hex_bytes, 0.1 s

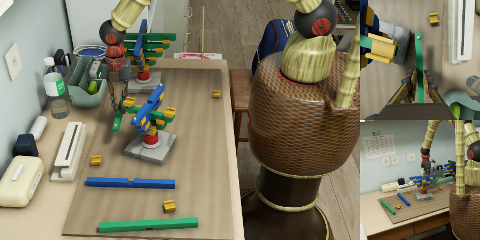R -211 833 1163, -1 100 0, -100 -1 4, 17. Camera 955, 0 61 79, 100 0 0

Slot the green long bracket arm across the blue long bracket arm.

80080C6DE800800800FFF
